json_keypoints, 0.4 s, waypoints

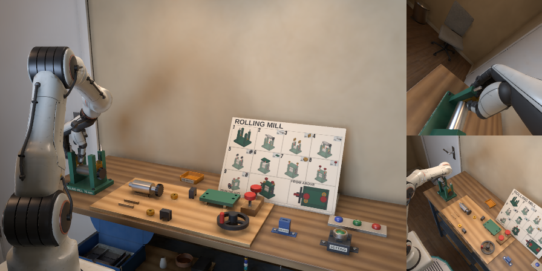R 593 403 113, 17 5 -98, 0 100 5, 13, tips 22 49 176, 35 82 178, 9 83 177, -15 61 80, -31 59 72. Base. Camera -454 -642 609, 87 41 -28, 43 -90 0
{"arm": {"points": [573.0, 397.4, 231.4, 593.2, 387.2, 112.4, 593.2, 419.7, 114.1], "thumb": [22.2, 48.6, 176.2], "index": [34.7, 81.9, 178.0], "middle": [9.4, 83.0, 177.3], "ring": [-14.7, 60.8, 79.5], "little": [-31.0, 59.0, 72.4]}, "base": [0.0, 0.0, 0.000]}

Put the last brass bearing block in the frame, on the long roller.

{"arm": {"points": [572.9, 397.5, 225.0, 593.3, 387.5, 106.1, 593.3, 420.1, 107.8], "thumb": [22.1, 47.4, 176.2], "index": [34.8, 83.2, 178.1], "middle": [9.4, 84.1, 177.4], "ring": [-15.1, 61.3, 79.1], "little": [-31.0, 59.0, 73.4]}, "base": [-0.1, -0.2, 0.000]}
